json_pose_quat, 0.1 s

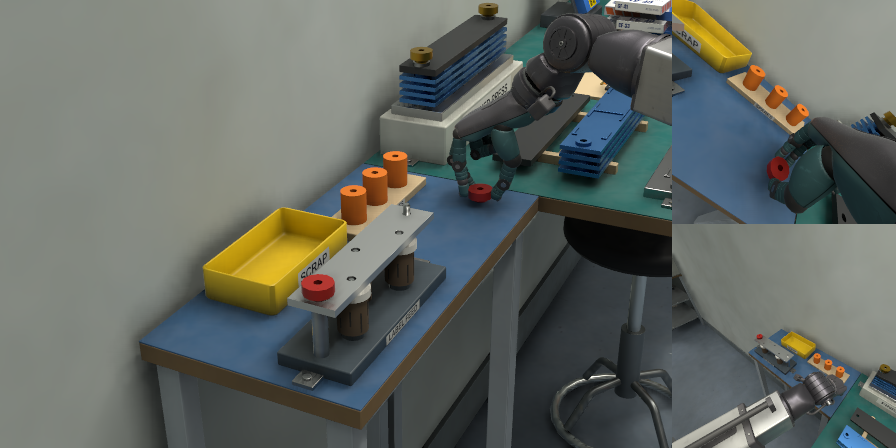R 695 18 24, 0 0 -100, 96 28 0, 24, tips 15 28 122, 24 67 123, 6 65 123, -8 29 64, -17 31 57. Base. Camera -23 962 575, 65 -61 -45, -70 -71 -4
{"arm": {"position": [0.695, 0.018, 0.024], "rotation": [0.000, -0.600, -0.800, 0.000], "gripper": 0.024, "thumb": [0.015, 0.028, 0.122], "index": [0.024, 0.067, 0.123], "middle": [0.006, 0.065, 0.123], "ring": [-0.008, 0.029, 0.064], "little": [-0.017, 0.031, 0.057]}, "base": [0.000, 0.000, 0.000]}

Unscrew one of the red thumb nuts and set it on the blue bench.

{"arm": {"gripper": 0.009, "thumb": [0.016, 0.032, 0.121], "index": [0.023, 0.064, 0.122], "middle": [0.006, 0.064, 0.122], "ring": [-0.008, 0.029, 0.063], "little": [-0.017, 0.031, 0.058]}}
